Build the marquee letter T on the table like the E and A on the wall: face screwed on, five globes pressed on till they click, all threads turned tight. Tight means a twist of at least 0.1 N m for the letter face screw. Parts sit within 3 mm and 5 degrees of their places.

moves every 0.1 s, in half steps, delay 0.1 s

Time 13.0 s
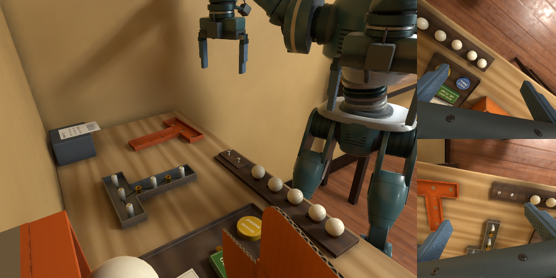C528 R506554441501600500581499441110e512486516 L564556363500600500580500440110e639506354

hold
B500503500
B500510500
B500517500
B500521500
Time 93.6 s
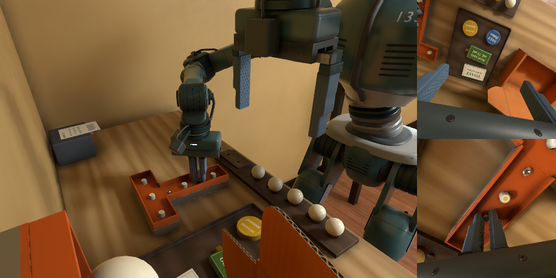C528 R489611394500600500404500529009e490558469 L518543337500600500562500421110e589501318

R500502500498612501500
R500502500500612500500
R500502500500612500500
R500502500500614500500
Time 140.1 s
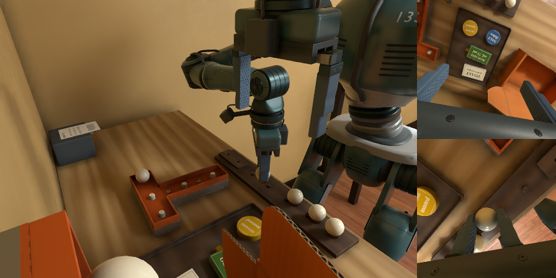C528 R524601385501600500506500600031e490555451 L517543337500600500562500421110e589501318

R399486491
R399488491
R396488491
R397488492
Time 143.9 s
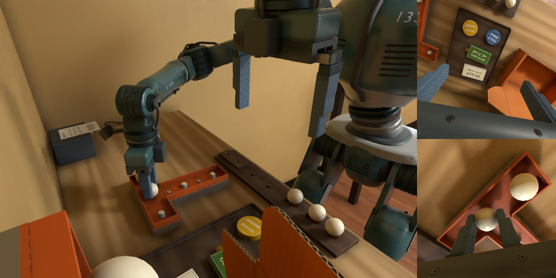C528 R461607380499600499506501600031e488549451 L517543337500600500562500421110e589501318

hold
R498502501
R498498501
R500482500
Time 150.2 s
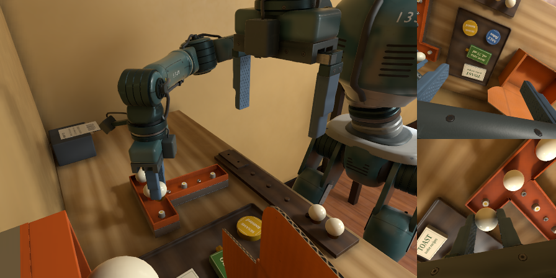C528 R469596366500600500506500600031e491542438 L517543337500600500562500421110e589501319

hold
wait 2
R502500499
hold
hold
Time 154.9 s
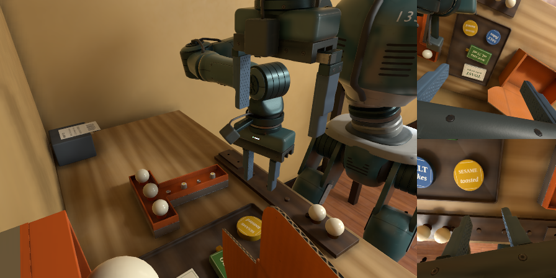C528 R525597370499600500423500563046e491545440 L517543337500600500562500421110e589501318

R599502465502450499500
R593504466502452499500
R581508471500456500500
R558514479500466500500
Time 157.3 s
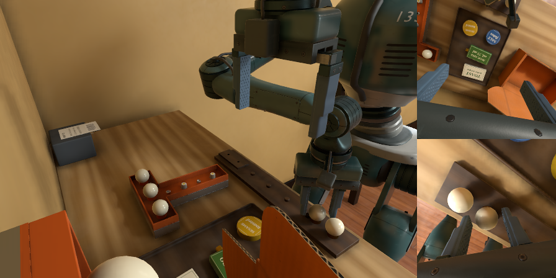C528 R551610361500600500402500519046e503551419 L517543337500600500562500421110e589501318

hold
hold
R500500500500500500460
R500500500500500500460
R500500500500500500460
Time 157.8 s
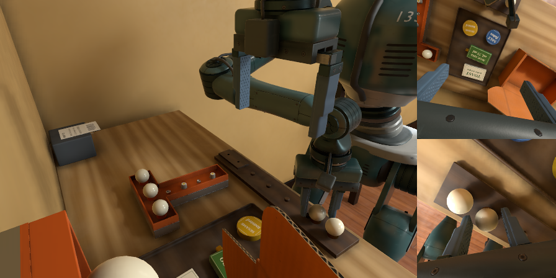C528 R551611361500600500402500519045e503552419 L517543337500600500562500421110e589501318

hold
hold
hold
R500490500
R500474500
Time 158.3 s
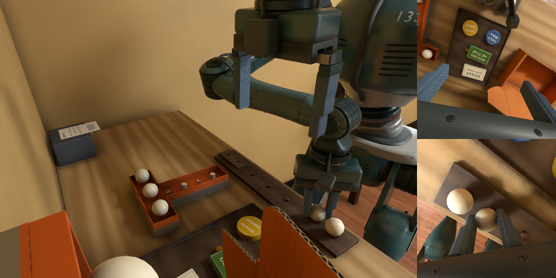C528 R551610361500600500402500519031e503552419 L517543337500600500562500421110e589501318

R483460506
R454456518
R429462529
R411472536
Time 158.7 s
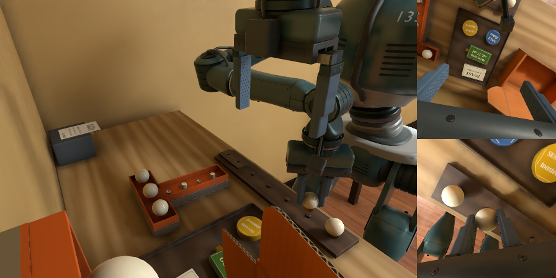C528 R545602364500600500402500519031e500548422 L518543337500600500562500421110e589501318

R403482539
R401488538
R402490540
R402490540
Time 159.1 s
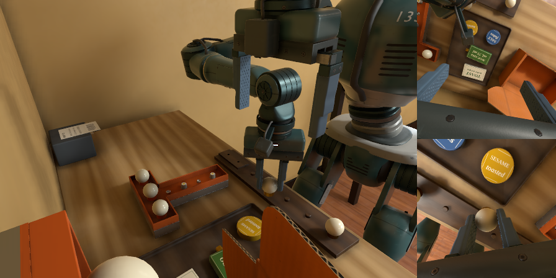C528 R525599372500600500402500519031e491544437 L517543337500600500562500421110e589501318

R402488540
R401488538
R401488538
R401490538
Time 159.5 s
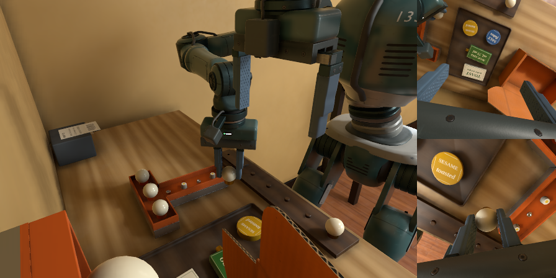C528 R504597380500600500402500519031e487542452 L517543337500600500562500421110e589501318

R403490539
R410492537
R426496529500500500500
R450502518
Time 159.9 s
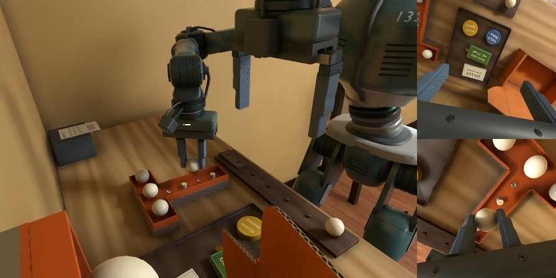C528 R484595388500600500402500519031e486540462 L517543337500600500562500421110e589501318

R473504510
R491504504
hold
hold
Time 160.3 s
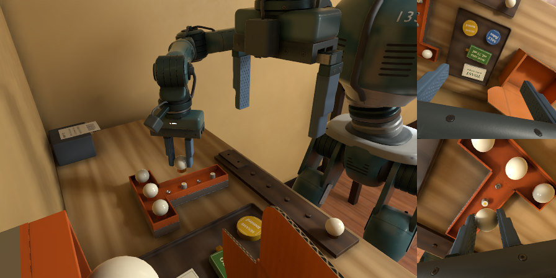C528 R479595390500600500402500519031e486540465 L517543337500600500562500421110e589501318

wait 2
R502516499
R502532496501500497500
R502542496
R501540497
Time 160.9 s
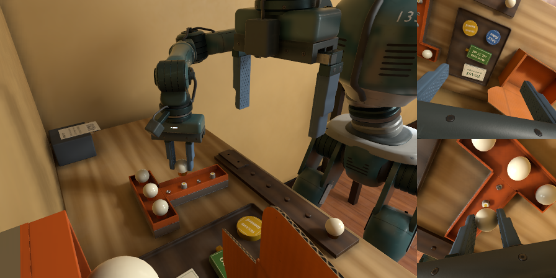C528 R479599389500600500402500519031e486541464 L518543337500600500562500421110e589501318

R502536499
R500530500
R500528500
R500528500
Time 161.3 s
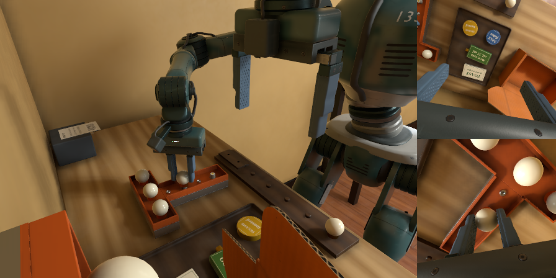C528 R480606389501600500402501519031e486544463 L517543337500600500562500421110e589501318

R500534500
R501544502
R501546502
R501542502
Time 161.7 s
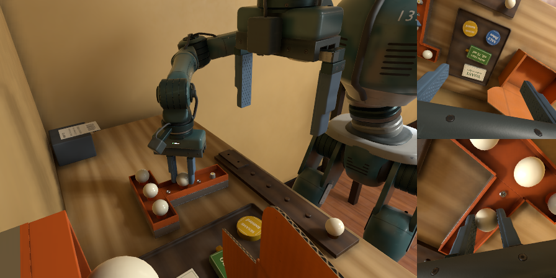C528 R480607389500600500402500519031e486545463 L518543337500600500562500421110e589501318

R501526502
R501510502
R501502502
R500496500
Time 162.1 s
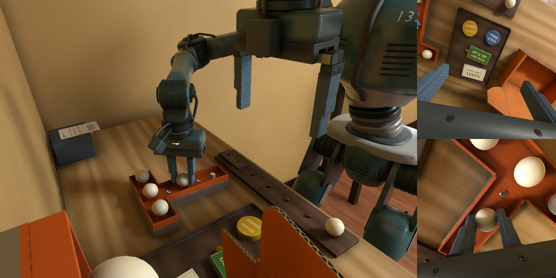C528 R479607389500600500402500519031e486545464 L518544337500600500562500421110e589501318

hold
R500494500
hold
hold
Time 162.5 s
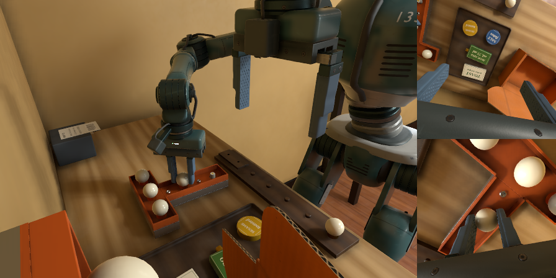C528 R479607389500600500402500519031e486545464 L517543337500600500562500421110e589501318

hold
hold
R500500500
R500502500501500502515
hold
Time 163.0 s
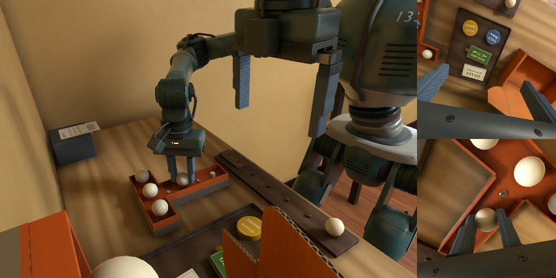C528 R479607389501600500402501519031e486545464 L517543337500600500562500421110e589501318

R500502500
hold
R501500502
R501484502
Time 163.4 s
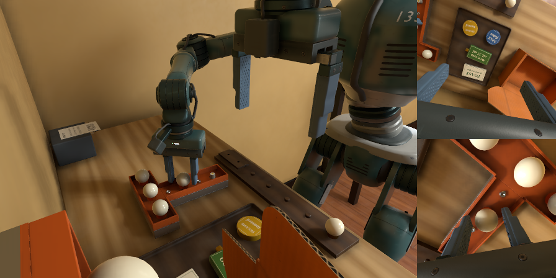C528 R479607389500600500402500519046e486545464 L517543337500600500562500421110e589501318

R504466500
R523454488
R549450476
R572464463
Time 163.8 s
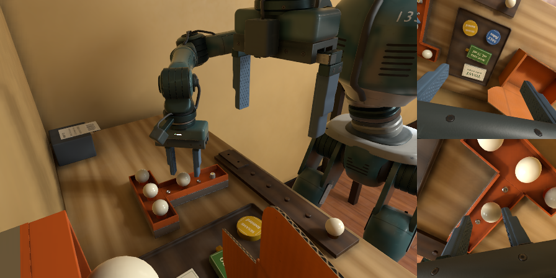C528 R483600387500600500402500519046e486543463 L517543337500600500562500421110e589501318

R587482458e503494453
R594496454e506500444
R596500453e511504436
R596504453e514506434
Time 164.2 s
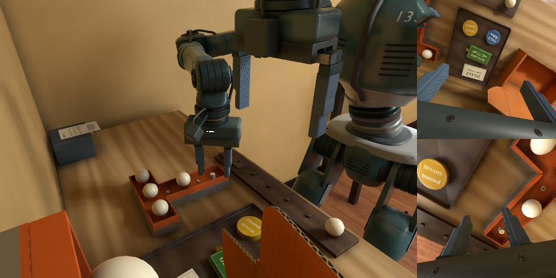C528 R501596378500600500402500519046e486541454 L517543337500600500562500421110e589501318

R596504453
R594502454
R594500454
R596502453
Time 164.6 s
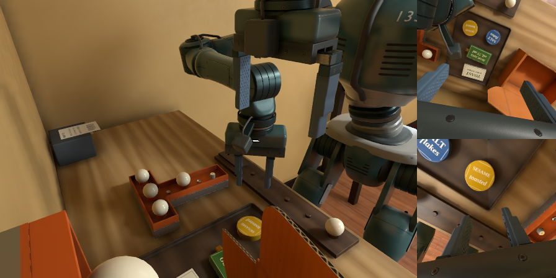C528 R521596369500600500402500519046e490542439 L517543337500600500562500421110e589501318

R594502451
R594502454
R594502454
R591504456
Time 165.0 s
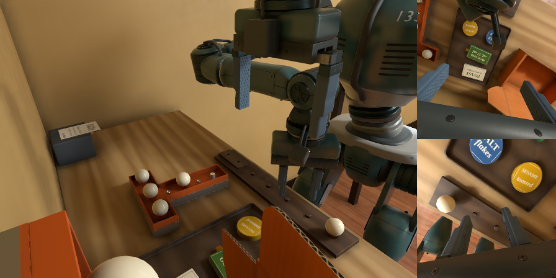C528 R541596359500600500402500519046e498543423 L517543337500600500562500421110e589501318

R579508461
R554514472
R528518484
R513512494
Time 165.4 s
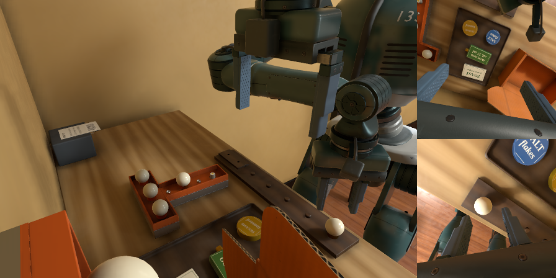C528 R555598351500600500402500519046e508545411 L518543337500600500562500421110e589501318

hold
hold
hold
R498514501
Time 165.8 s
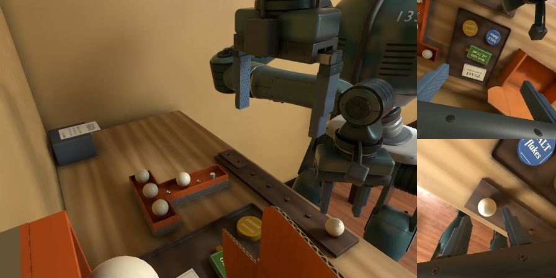C528 R556599351501600500402501519046e509545410 L517543337500600500562500421110e589501318

R498526501
R497538499
R497542499
R500538500501500502500
